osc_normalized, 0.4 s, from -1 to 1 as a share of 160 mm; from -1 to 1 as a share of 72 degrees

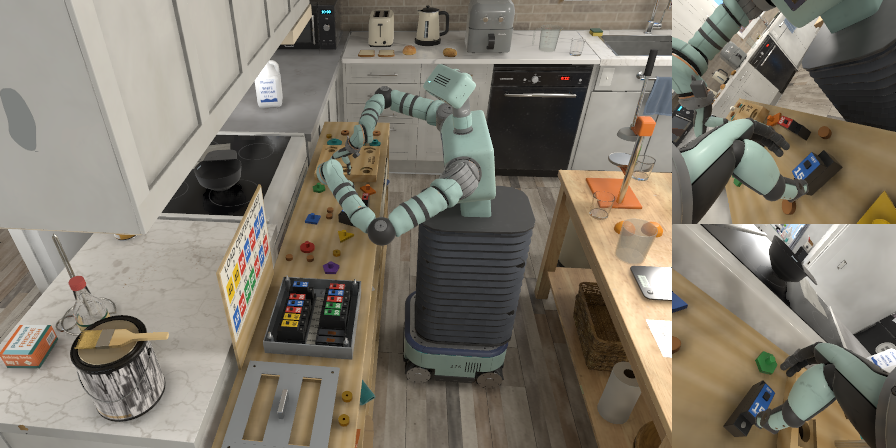R 519 -115 946, 0 0 -100, 96 -27 0, 60, tips 13 3 104, 17 76 105, 4 75 105. L 466 111 947, 0 0 -100, 36 93 0, 44, tips 13 -11 104, 18 -67 105, 3 -68 105. Base. Camera 271 1717 2012, 12 -80 -58, -99 -12 -4

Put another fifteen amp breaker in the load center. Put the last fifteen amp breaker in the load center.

[-0.019, -0.063, -0.115, 0.000, 0.001, -0.007, -0.49, 0.000, 0.000, 0.000, 0.000, 0.000, 0.000, 0.000, 0.000, 0.000, -0.009, -0.057, -0.120, 0.001, 0.001, -0.007, -0.09, 0.000, 0.000, 0.000, 0.000, 0.000, 0.000, 0.000, 0.000, 0.000, 0.000, 0.000, 0.000]
